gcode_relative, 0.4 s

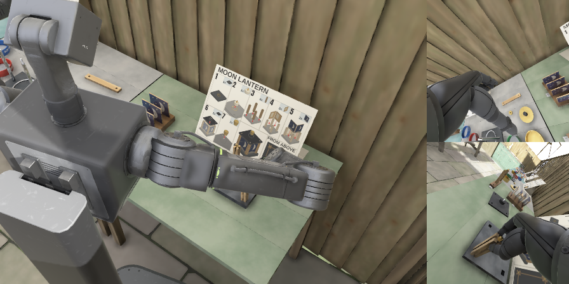R 379 -304 920, -1 1 -100, 26 96 1, 3, tips 13 29 104, 14 50 105, 6 37 53, -9 36 47, -18 35 43. L 502 362 1276, 0 0 -100, -100 0 0, 81, tips 13 10 103, 18 -89 104, 3 -90 105, -11 -90 102, -24 -88 86. Base. Camera -366 -459 2020, 61 22 -76, 35 -94 1

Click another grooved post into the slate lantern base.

T1 G91 G1 X0.0 Y0.0 Z-6.4 A0.0 B0.0 C0.0 S0.0
T2 G91 G1 X-0.1 Y0.4 Z-0.1
